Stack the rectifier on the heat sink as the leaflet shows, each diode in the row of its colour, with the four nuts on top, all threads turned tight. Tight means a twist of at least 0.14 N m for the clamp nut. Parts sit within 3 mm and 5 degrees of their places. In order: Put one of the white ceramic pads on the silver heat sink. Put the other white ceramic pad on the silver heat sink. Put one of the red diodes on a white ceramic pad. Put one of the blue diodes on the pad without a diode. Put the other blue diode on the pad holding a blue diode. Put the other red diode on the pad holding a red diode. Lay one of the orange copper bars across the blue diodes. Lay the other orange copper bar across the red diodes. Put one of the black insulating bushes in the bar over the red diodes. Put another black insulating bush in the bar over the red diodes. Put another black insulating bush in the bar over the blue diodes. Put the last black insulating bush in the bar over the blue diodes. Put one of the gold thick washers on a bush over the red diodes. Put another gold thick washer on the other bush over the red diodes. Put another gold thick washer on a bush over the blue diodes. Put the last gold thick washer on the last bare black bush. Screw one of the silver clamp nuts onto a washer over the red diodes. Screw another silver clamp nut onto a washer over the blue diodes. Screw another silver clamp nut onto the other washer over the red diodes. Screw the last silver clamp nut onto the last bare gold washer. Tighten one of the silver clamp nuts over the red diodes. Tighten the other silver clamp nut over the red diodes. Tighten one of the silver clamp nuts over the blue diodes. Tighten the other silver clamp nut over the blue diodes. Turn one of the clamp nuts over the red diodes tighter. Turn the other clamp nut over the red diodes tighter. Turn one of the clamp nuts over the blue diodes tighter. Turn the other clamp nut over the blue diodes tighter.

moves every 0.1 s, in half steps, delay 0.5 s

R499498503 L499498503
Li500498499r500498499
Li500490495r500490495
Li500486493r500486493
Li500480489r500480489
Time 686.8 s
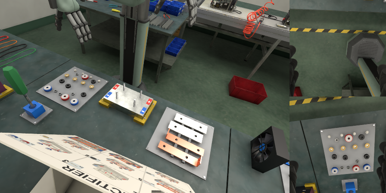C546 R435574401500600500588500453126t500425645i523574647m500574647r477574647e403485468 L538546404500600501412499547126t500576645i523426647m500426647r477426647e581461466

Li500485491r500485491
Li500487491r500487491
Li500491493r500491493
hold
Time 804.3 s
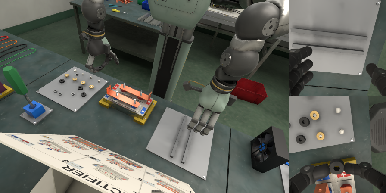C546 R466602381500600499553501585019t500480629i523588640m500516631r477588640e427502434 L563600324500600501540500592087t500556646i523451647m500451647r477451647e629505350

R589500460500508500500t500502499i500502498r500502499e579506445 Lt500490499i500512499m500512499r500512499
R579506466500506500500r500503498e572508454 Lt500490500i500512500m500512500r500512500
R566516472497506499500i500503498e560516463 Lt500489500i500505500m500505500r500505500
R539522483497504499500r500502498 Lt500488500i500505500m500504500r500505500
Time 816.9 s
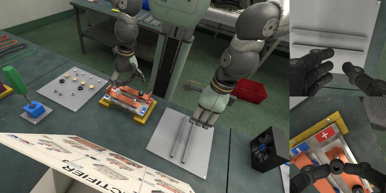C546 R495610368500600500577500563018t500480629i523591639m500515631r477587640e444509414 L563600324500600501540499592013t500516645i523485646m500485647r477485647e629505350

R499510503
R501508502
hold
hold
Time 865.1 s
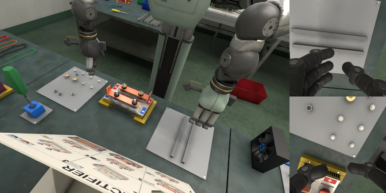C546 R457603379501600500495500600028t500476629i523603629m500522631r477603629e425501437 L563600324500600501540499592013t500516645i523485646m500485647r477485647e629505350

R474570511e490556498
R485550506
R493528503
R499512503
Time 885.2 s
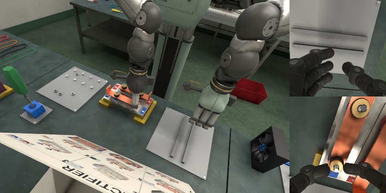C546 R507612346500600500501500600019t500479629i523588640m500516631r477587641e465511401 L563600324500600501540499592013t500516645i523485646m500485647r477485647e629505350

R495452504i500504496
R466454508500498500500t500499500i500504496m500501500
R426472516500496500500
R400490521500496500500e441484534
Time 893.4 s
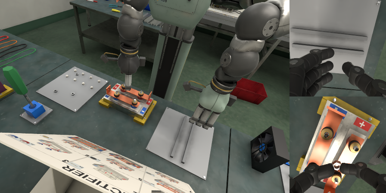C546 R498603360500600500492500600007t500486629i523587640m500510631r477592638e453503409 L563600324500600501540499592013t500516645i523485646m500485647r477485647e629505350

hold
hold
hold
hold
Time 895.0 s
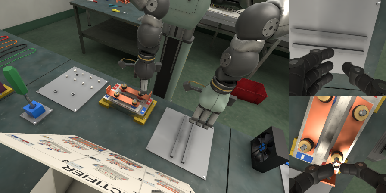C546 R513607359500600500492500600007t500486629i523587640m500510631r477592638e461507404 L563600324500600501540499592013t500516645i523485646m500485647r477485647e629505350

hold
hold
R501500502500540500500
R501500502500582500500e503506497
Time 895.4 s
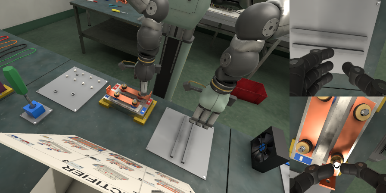C546 R513609359500600500492500600007t500486629i523587640m500511631r477592638e461508404 L563600324500600501540500592013t500516645i523485646m500485647r477485647e629505350

R501500502500596500500e504500498
R501500502500598500500e506500498
R501500502500596500500e504502498
R503500501500598500500e506500498
R503500501500598500500e506500498
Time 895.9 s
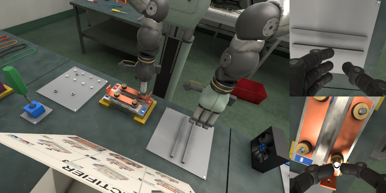C546 R513609359500600500504500600007t500486629i523587641m500510631r477592638e461509403 L563600324500600501540500592013t500516645i523485646m500485647r477485647e629505350

R503500501500590500500t500502499m500497499r500501499
R501500502500554500500t500501500m500499500
R502500504500520500500t500500499m500501500r500501500
Rt500499500
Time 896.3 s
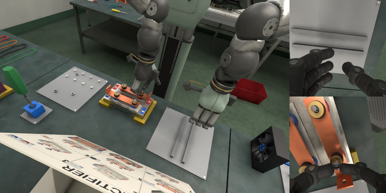C546 R513609359500600500570500571007t500486629i523587641m500510630r477592638e462508403 L563600324500600501540500592013t500516645i523485646m500485647r477485647e629505350

Rm500502500
Rt500499500m500502500
Rt500498500m500503500
Rt500498500
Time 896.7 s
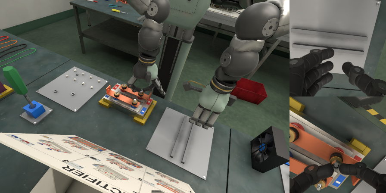C546 R514609359500600500598500518007t500485629i523587641m500510630r477591639e462510403 L563600324500600501540500592013t500516645i523485646m500485647r477485647e629505350

R499498503t500498500
R499490503e503488501
R496482502i500504497m500502500r500502499e502478504
R486470504t500497500i500510493m500505500r500506495
R469464504t500498500i500512492r500507494
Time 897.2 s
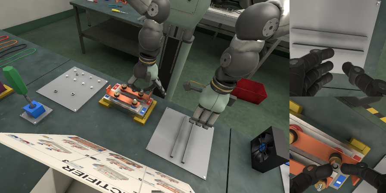C546 R514609359499600500599501516012t500483629i523587641m500513630r477592637e462510403 L563600324500600501540499592013t500516645i523485646m500485647r477485647e629505350

R437474505i500510492
R407490507i500507494r500503497
R393498509
R388498507e440492543
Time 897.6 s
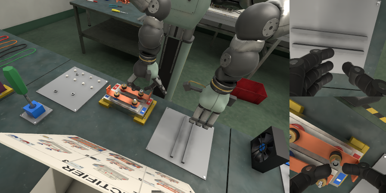C546 R514607359500600500599500517015t500482629i523589640m500514630r477594636e462507403 L563600324500600501540499592013t500516645i523485646m500485647r477485647e629505350

R394498506e448490542
R395500508i500501499
R395500508
R392500507
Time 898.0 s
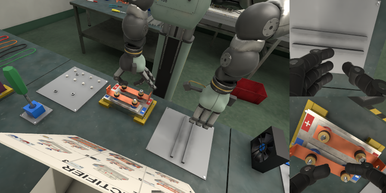C546 R498602360500600500599500517021t500480628i523600631m500518630r477595636e453504409 L563600324500600501540500592013t500516645i523485646m500485647r477485647e629505350

R395502508
R395506508
R405526506e480512519
R418550507
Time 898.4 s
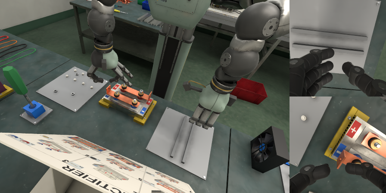C546 R474603361500600500599500517021t500480628i523602629m500518630r477594636e440502419 L563600324500600501540500592013t500516645i523485646m500485647r477485647e629505350

R443568505
R465576504
R481560502
R490536502
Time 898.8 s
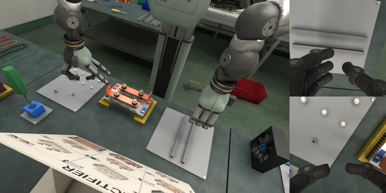C546 R450604362500600500599500516021t500480629i523602629m500518630r477594636e431503428 L563600324500600501540500592013t500516645i523485646m500485647r477485647e629505350

R497514503
hold
R501498502
hold
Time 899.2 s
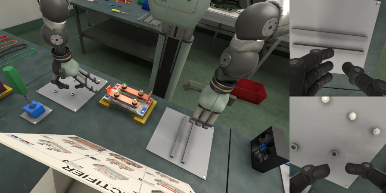C546 R439619363500600500599500517021t500480629i523602629m500518630r477594636e429511428 L563600324500600501540499592013t500516645i523485646m500485647r477485647e629505350

hold
hold
hold
R503498503
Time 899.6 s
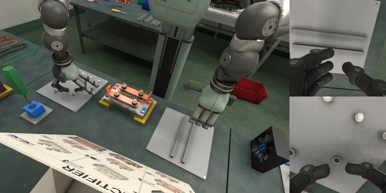C546 R438623363500600500599500517021t500480629i523602629m500518630r477594636e429514428 L563600324500600501540500592013t500516645i523485646m500485647r477485647e629505350

hold
R501498502
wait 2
R499500503
R499504503
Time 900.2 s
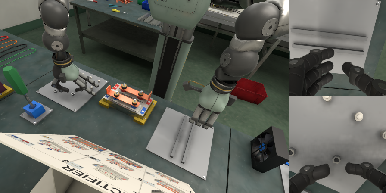C546 R438623363500600500599501517021t500480629i523602629m500518630r477594636e429514428 L563600324500600501540499592013t500516645i523485646m500485647r477485647e629505350

R499506503
R499508503
R499508503
R502508504
R502508504
R501508502
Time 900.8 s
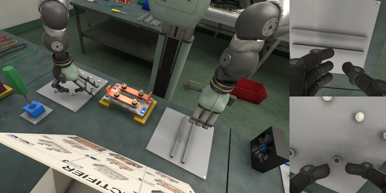C546 R438623363500600500599501516021t500480629i523602629m500518630r477594636e429515428 L563600324500600501540500592013t500516645i523485646m500485647r477485647e629505350

R501508502
R501508502
R499506503
hold
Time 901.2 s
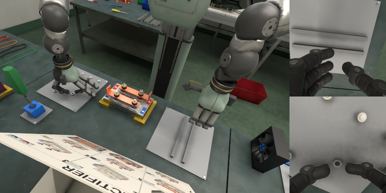C546 R438625363499600500599501517021t500480629i523602629m500518630r477594636e429516427 L563600324500600501540499592013t500516645i523485646m500485647r477485647e629505350

hold
R501498502t500502500m500499500r500509493
Rt500505500m500495500
hold
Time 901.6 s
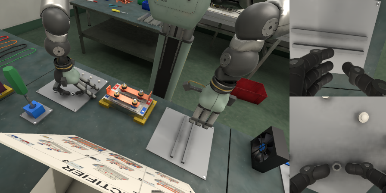C546 R438628363500600500599500517021t500480629i523602629m500518630r477594636e429517427 L563600324500600501540499592013t500516645i523485646m500485647r477485647e629505350

Rt500504500m500495500
Rt500503500m500495500
Rt500503500m500495500
Rt500499500m500499500
Rt500501499i500497503m500497498r500499500
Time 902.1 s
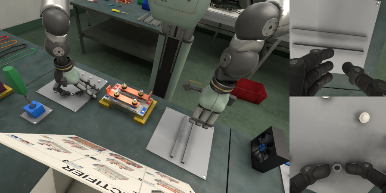C546 R438628363500600500599500517018t500481628i523602629m500517630r477598633e429517427 L563600324500600501540500592013t500516645i523485646m500485647r477485647e629505350

Ri500495504r500497503
Rt500503499i500494505m500496498r500496503
Ri500494505r500497502
Ri500494505r500497502
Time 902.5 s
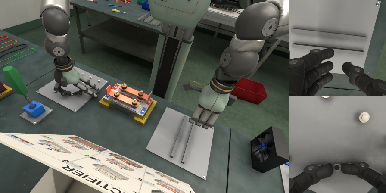C546 R438628363499600500599501517010t500485629i523602629m500512631r477601631e429517427 L563600324500600501540500592013t500516645i523485646m500485647r477485647e629505350

Ri500494505r500495504
R499498503i500494505r500494504
R499488503i500494505m500496499r500496503
R501476502r500499500
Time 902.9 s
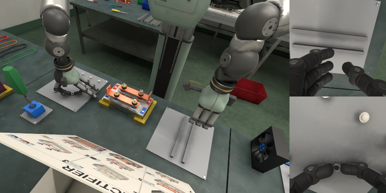C546 R438628363500600500599500517009t500484629i523599632m500511630r477597634e429517427 L563600324500600501540499592013t500516645i523485646m500485647r477485647e629505350

R505456502t500503499i500498502r500499500e503474501
R511436500e503462503
R521418498r500497502e509452501
R534412494t500503498m500496498
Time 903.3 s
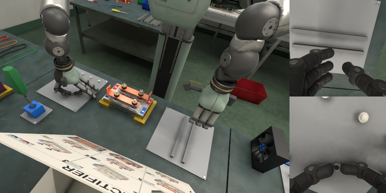C546 R438627363500600500599500516009t500485629i523598633m500511630r477592638e429517427 L563600324500600501540500592013t500516645i523485646m500485647r477485647e629505350

R558430488
R582454482
R595478479
R599494477
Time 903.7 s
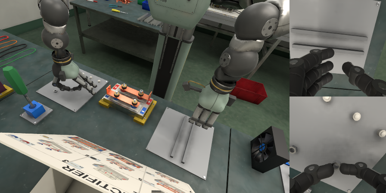C546 R438621363500600500599500517008t500485629i523593637m500510630r477589639e429512428 L563600324500600501540499592013t500516645i523485646m500485647r477485647e629505350

R602500478
R602498478e555502450
R600498479e561502450
R602498478499500498500e564508451
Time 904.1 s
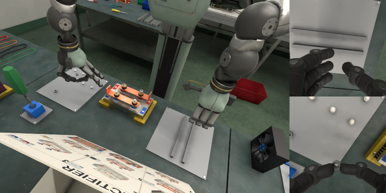C546 R451604360500600499599501517007t500485629i523592638m500511631r477587641e433503426 L563600324500600501540500592013t500516645i523485646m500485647r477485647e629505350

R598500480e564510455
R599498477
R590500481
R581506485
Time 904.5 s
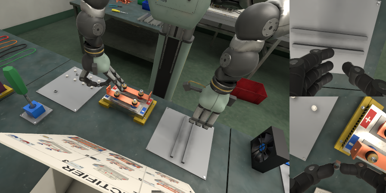C546 R470603355499600500599501516007t500485629i523592638m500511631r477587641e443504416 L563600323500600501540499592013t500516645i523485646m500485647r477485647e629505350

R548514490
R518520497
R503514501
hold
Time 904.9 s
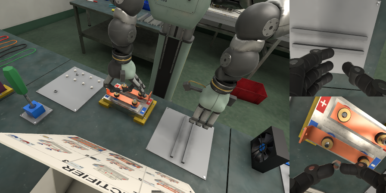C546 R496603348500600500599500516007t500485629i523592638m500511631r477587641e457505406 L563600324500600501540500592013t500516645i523485646m500485647r477485647e629505350

hold
hold
hold
R499498503500500504500
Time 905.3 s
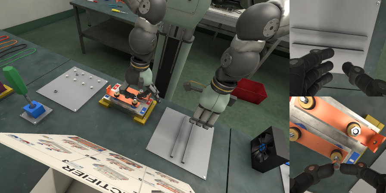C546 R507605346500600500599500516007t500485629i523592638m500511631r477587641e466508402 L564600323500600501540500592013t500516645i523485646m500485647r477485647e629505349

R499500503497500508500
R499502503496500515500
R499502503496500521500
R502502504496500521500e552484489
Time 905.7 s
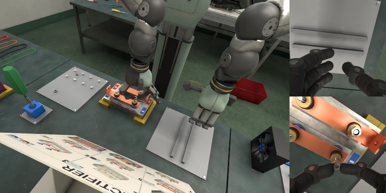C546 R508607346500600500599500516007t500485629i523592638m500511631r477587641e466508402 L563600324500600501540500592013t500516645i523485646m500485647r477485647e629505350

R499504503495500519500e551480491
R499502503497500512500
R497504503498500505500
R497506503499500503500
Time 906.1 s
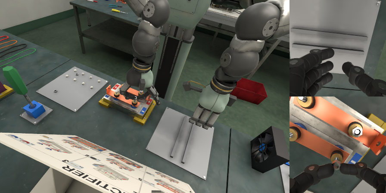C546 R507607346496600498599505516007t500485629i523592638m500511631r477587641e469508400 L563600324500600501540499592013t500516645i523485646m500485647r477485647e629505349

R497506503
R499504503
hold
hold
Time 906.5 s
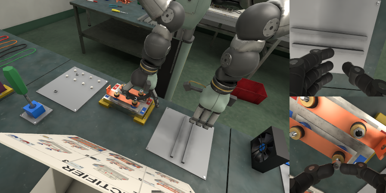C546 R508608345480598496597520516007t500485629i523592638m500511631r477587641e478505399 L564600324500600501540500592013t500516645i523485646m500485647r477485647e629505350

hold
R498500501500546500500
R498500501500592500500e538524488
R497500499500608500500e544516490
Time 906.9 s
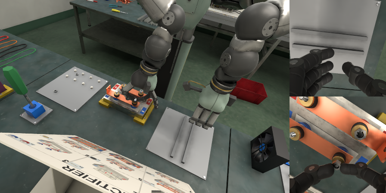C546 R507609345479598495596522516008t500486629i523592638m500511630r477587641e479505398 L563600324500600501540500592013t500516645i523485646m500485647r477485647e628505350

R497500499500610500500e538516492
R496500500500610500500e530516494
R496500502500608500500e515518496
R496500502498608501500e501516497
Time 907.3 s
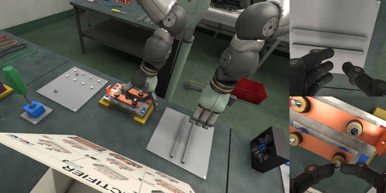C546 R507609345478598500597522493008t500486629i523592638m500511630r477587641e480507398 L563600324500600501540500592013t500516645i523485646m500485647r477485647e629505349

R494500502498600501500t500502499m500498499e489508500
R496500502500562500500t500501500i500501500m500499500
Rt500499500m500501500
hold
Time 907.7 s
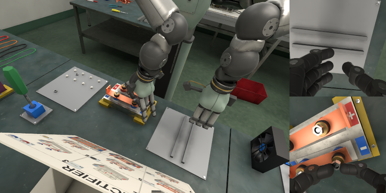C546 R507609345486598516560522423008t500485629i523592638m500510630r477587641e487510396 L563600324500600501540500592013t500516645i523485646m500485647r477485647e628505349

Rt500499500i500500501m500502500
Rt500499500i500498502m500502500
Rt500498500i500499501m500503500
Rt500498500
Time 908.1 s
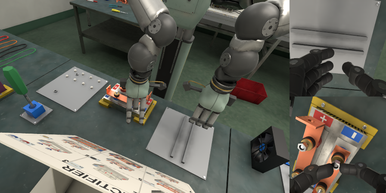C546 R506609345496598522508522403008t500485629i523592638m500510630r477587641e485511396 L563600324500600501540500592013t500516645i523485646m500485647r477485647e629505350

R500498504t500498500i500501499
R500492504t500499500i500503498m500502500r500504498
R498482505t500501500i500506495r500509494
R491468508i500505496r500510493
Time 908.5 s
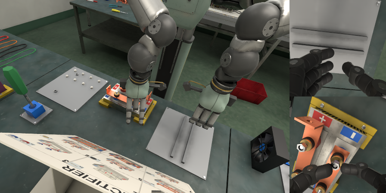C546 R506609345497598522508522403011t500483629i523591639m500512630r477587641e485512396 L563600324500600501540499592013t500516645i523485646m500485647r477485647e629505350

R483460516499498498500t500499500i500504497m500502500r500510492e482460510
R461470532497486497500t500498500i500510491m500504500r500507494
R436486549494472496500i500510492r500504496
R422496557493464494500r500504496
R415498560493462494500i500504496r500504496
